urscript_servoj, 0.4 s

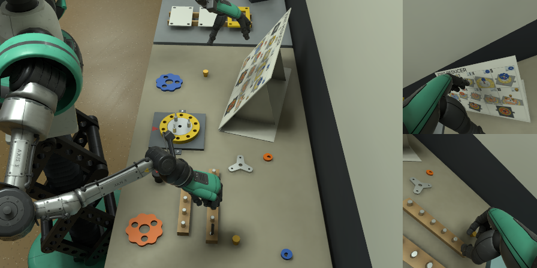R joints -48 57 33 129 38 -56 38, 352 -412 114, 2 0 -100, 97 -23 2, 11, tips 15 28 124, 15 64 125, 6 43 74, -10 40 66, -22 39 60. L joints 101 24 -92 90 65 -78 70, 556 8 314, 0 0 -100, -100 0 0, 96, tips 15 12 123, 21 -106 124, 4 -106 125, -13 -107 122, -28 -104 102. Torso joints 363. Base. Camera 141 -1041 1051, 21 67 -72, 95 -30 0
servoj([-0.8323, 0.9909, 0.5763, 2.2553, 0.6692, -0.9766, 0.6611]) # right
rq_move(227) # right
set_thumb([0.015, 0.028, 0.124]) # right
set_index([0.015, 0.064, 0.125]) # right
set_middle([0.006, 0.043, 0.074]) # right
set_ring([-0.010, 0.040, 0.066]) # right
set_little([-0.022, 0.039, 0.060]) # right
servoj([1.7704, 0.4138, -1.6084, 1.5726, 1.1295, -1.3531, 1.2172]) # left
rq_move(0) # left
set_thumb([0.015, 0.012, 0.123]) # left
set_index([0.021, -0.106, 0.124]) # left
set_middle([0.004, -0.106, 0.125]) # left
set_ring([-0.013, -0.107, 0.122]) # left
set_little([-0.028, -0.104, 0.102]) # left
set_torso([0.363])
set_base([0.000, 0.000, 0.0000])

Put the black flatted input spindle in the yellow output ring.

servoj([-0.8332, 0.9270, 0.5741, 2.1467, 0.6219, -0.9203, 0.6665]) # right
rq_move(226) # right
set_thumb([0.014, 0.028, 0.124]) # right
set_index([0.015, 0.065, 0.125]) # right
set_little([-0.021, 0.039, 0.060]) # right
servoj([1.7704, 0.4146, -1.6086, 1.5740, 1.1293, -1.3536, 1.2177]) # left
set_base([0.000, 0.000, 0.0001])
